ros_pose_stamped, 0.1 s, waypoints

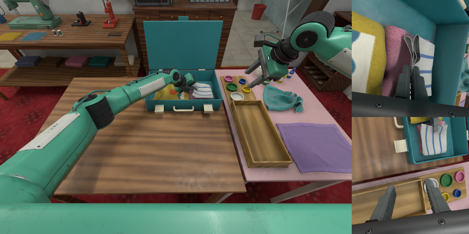R 589 -276 285, 33 26 -91, 94 1 34, 49. L 796 -108 54, 35 -65 -68, 1 -72 70, 3. Base. Head 0 52. Camera 132 -2 635, 62 0 -79, 0 -100 0
right_pose: {position: {x: 0.5886, y: -0.2761, z: 0.2855}, orientation: {x: 0.669, y: 0.711, z: 0.212, w: 0.032}}
right_gripper: {position: 0.0492}
left_pose: {position: {x: 0.7959, y: -0.1082, z: 0.0537}, orientation: {x: 0.913, y: 0.069, z: 0.162, w: 0.369}}
left_gripper: {position: 0.0031}
base: {forward: 0.0000, left: 0.0000, turn_left: 0.000}
head: {pan: 0.001, tilt: 0.901}

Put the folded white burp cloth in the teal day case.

right_pose: {position: {x: 0.5886, y: -0.2756, z: 0.2856}, orientation: {x: 0.669, y: 0.711, z: 0.212, w: 0.032}}
left_pose: {position: {x: 0.7958, y: -0.1078, z: 0.0499}, orientation: {x: 0.912, y: 0.071, z: 0.161, w: 0.370}}
left_gripper: {position: 0.0000}
base: {forward: 0.0002, left: -0.0002, turn_left: 0.000}
head: {pan: -0.008, tilt: 0.900}
